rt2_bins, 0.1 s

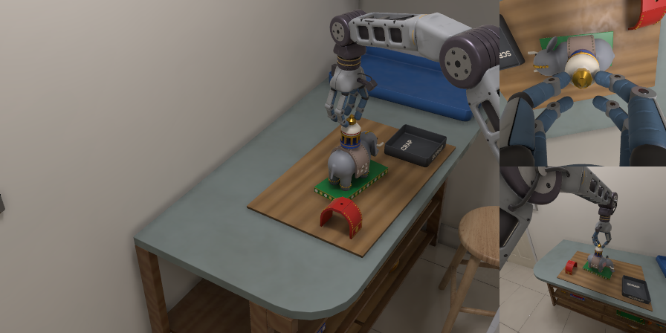R 918 -248 228, 0 0 -100, 25 97 0, 30, tips 19 -23 147, 18 23 147, -18 21 146, -18 -21 146. Base. Camera 244 1106 1131, 49 -66 -58, -82 -57 -5

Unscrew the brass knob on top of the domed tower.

0 126 126 128 128 128 85 196 128 128 128 128 128 128 128 128 128 128 128 128 128 128 128
